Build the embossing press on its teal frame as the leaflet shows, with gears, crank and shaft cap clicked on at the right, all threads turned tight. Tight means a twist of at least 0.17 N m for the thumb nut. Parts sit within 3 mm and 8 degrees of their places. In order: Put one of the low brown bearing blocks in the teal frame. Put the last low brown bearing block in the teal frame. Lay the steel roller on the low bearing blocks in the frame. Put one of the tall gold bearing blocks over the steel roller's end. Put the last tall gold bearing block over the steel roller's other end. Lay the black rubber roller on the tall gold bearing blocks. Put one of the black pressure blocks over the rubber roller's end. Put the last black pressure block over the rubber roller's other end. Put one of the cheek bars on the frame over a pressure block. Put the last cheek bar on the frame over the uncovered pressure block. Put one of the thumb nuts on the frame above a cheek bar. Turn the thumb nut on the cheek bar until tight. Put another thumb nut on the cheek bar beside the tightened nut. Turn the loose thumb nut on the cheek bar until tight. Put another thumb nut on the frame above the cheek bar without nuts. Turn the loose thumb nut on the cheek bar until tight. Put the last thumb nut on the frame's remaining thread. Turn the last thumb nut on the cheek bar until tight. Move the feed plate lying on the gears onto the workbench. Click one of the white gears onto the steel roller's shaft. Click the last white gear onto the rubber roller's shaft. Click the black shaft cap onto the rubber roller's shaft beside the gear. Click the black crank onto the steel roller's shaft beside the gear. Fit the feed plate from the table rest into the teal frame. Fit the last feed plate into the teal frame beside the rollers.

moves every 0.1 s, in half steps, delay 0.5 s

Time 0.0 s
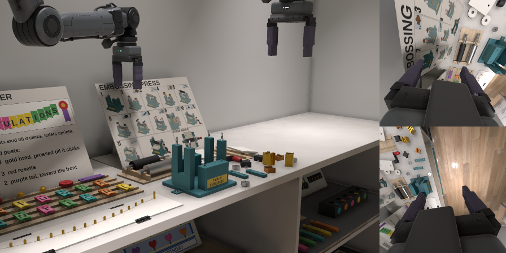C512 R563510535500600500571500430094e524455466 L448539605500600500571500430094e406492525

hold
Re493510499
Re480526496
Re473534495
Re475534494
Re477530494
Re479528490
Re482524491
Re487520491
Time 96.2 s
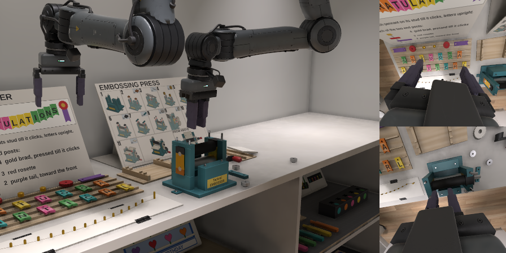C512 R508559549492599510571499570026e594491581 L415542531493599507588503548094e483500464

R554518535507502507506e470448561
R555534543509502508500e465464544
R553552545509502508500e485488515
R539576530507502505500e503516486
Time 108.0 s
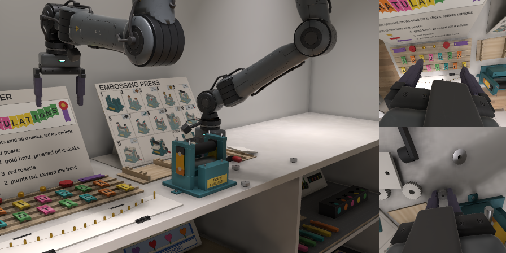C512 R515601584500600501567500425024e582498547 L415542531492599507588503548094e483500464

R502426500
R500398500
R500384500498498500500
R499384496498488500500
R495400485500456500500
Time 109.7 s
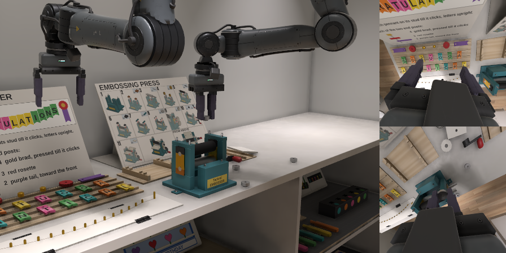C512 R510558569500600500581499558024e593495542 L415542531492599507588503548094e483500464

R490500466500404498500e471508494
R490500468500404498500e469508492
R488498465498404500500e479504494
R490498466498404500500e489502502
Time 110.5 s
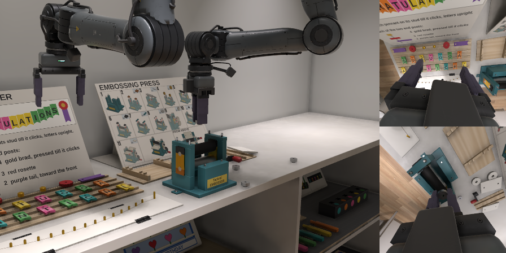C512 R506558554500600500447500585024e586497543 L415542531492599507588503548094e483500464

R490500466500404500500e493502507
R490498466498404500500e491502504
R490498468498404500500e487502502
R490500468500404500500e487504506
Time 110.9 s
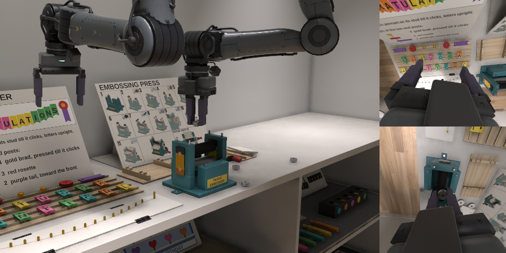C512 R504558547500600500404500527024e584498545 L415542531492599507588503548094e483500464

R490504468500408500500e486504510
R492514476500430500500e487504524
R495524485500456500500e484504540
R499524494498478500500e486504540
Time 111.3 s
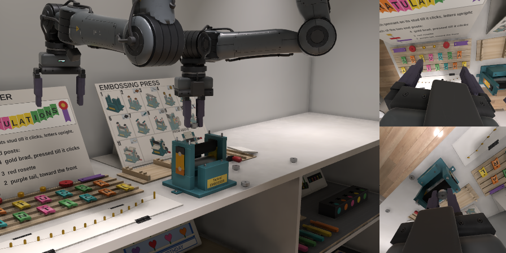C512 R501558539500600500411500454024e581498546 L415542531492599507588503548094e483500464

R498516498e490502529
R500510500e495500517
R500504500500500500500e498502508
hold
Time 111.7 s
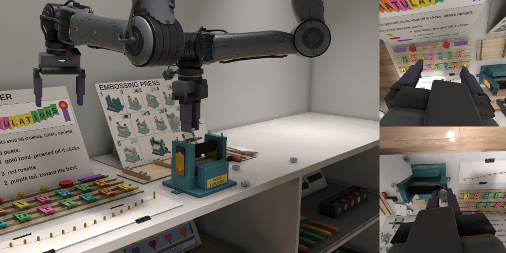C512 R500561534501600501448501415024e578500551 L415542531492599507588503548094e483500464

R500500500
hold
hold
R500502500
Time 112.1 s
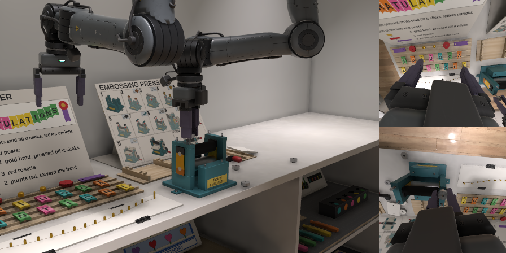C512 R500563533501600500450500413024e576500556 L415542531492599507588503548094e483500464

R500506502502500500500
R500508502
R500508502
R498508500
R500510500
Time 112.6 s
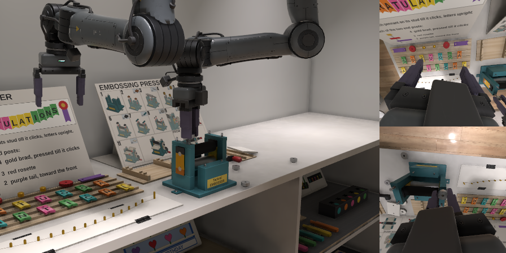C512 R500563533501600500450500413024e576500556 L415542531492599507588503548094e483500464

hold
R500502500
hold
hold
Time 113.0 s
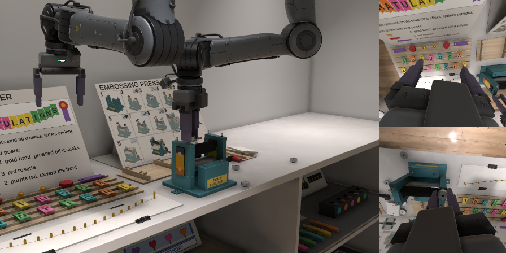C512 R499565534501600501450501413024e575500560 L415542531492599507588503548094e483500464

R500502500500530500500
R500502500500562500500
R502502500500588500500
R502502500500606500500
R502502500500614500500
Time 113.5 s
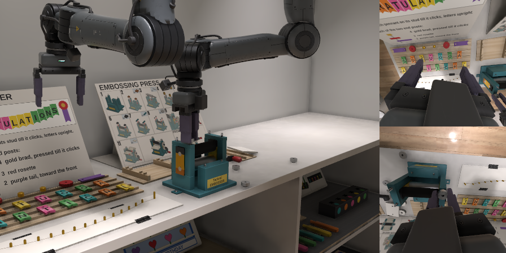C512 R499566533501600501450501413024e574500561 L415542531492599507588503548094e483500464

R502502500500616500500
R502502500500614500500
R502502500500614500500
R502502498500616502500
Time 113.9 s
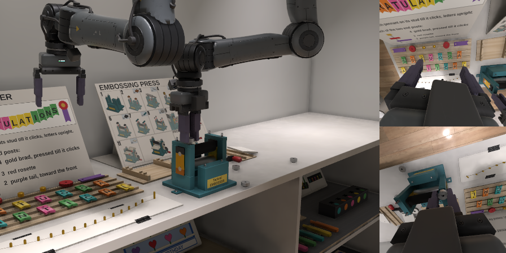C512 R500566534501600501419501441024e578499561 L415542531493599507588503548094e483500464

R502502498500616502500
R500502498500614500500
R500502498500614500500
R500502498500616500500
